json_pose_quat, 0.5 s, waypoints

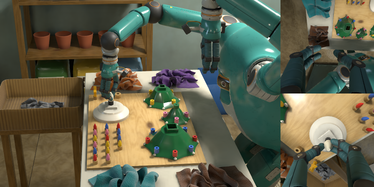R 596 -64 858, 0 0 -100, 57 82 0, 13, tips 0 -15 144, 12 16 147, -12 15 146. L 316 352 1170, 0 0 -100, 0 -100 0, 31, tips 0 25 145, 12 -24 147, -12 -23 146. Base. Camera 631 1543 1714, -9 -88 -47, -100 9 1
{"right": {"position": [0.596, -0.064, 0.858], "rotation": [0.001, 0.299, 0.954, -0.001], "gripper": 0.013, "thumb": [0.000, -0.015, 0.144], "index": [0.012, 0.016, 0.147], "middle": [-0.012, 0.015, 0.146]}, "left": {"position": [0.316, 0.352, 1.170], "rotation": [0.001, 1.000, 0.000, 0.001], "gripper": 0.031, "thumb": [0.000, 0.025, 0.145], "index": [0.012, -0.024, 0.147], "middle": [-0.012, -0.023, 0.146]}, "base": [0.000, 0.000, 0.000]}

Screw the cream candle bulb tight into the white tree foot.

{"right": {"position": [0.594, -0.063, 0.856], "rotation": [0.001, 0.719, 0.695, -0.001], "gripper": 0.000, "thumb": [0.000, -0.002, 0.140], "index": [0.012, 0.005, 0.143], "middle": [-0.012, 0.004, 0.142]}, "left": {"rotation": [0.000, 1.000, 0.000, 0.000], "gripper": 0.032, "index": [0.012, -0.024, 0.146], "middle": [-0.012, -0.024, 0.146]}}
